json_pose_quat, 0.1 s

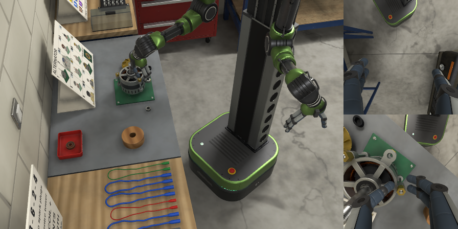R 452 -279 135, -3 4 -100, -20 98 5, 24, tips 0 -21 146, 12 20 147, -12 20 146. L 194 481 256, 1 0 -100, -81 59 -1, 126, tips 0 75 145, 12 -74 147, -12 -74 147. Base. Camera 1174 894 1439, -40 -52 -76, -77 63 -3
{"right": {"position": [0.452, -0.279, 0.135], "rotation": [0.014, 0.102, -0.994, -0.023], "gripper": 0.024, "thumb": [0.000, -0.021, 0.146], "index": [0.012, 0.020, 0.147], "middle": [-0.012, 0.020, 0.146]}, "left": {"position": [0.194, 0.481, 0.256], "rotation": [0.002, -0.453, 0.891, -0.002], "gripper": 0.126, "thumb": [0.000, 0.075, 0.145], "index": [0.012, -0.074, 0.147], "middle": [-0.012, -0.074, 0.147]}, "base": [0.000, 0.000, 0.000]}

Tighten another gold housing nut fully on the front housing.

{"right": {"position": [0.465, -0.279, 0.137], "rotation": [0.007, 0.239, -0.971, -0.024], "gripper": 0.014, "thumb": [0.000, -0.016, 0.146], "index": [0.012, 0.016, 0.147], "middle": [-0.012, 0.016, 0.146]}, "left": {"position": [0.196, 0.481, 0.256], "rotation": [0.001, -0.453, 0.891, -0.001]}, "base": [0.000, 0.000, 0.002]}
